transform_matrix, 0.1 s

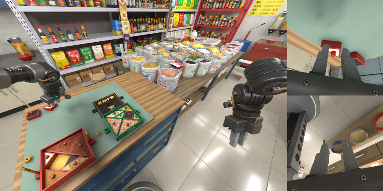R 301 -378 170, -40 -7 -91, 18 -98 0, 24. L 596 612 95, 13 49 -86, -96 26 0, 24. Base. Camera 134 0 572, 75 0 -66, 0 -100 0
right matrix: 0.898 0.182 -0.401 0.301 0.167 -0.983 -0.074 -0.378 -0.408 0.000 -0.913 0.170; gripper: 0.024
left matrix: -0.229 -0.965 0.129 0.596 -0.833 0.263 0.487 0.612 -0.504 0.004 -0.864 0.095; gripper: 0.024
base: 0.000 0.000 0.000

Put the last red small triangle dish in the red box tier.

right matrix: 0.897 0.183 -0.402 0.301 0.166 -0.983 -0.076 -0.378 -0.409 0.002 -0.913 0.170
left matrix: -0.365 -0.903 0.228 0.605 -0.771 0.430 0.470 0.666 -0.522 -0.005 -0.853 0.095
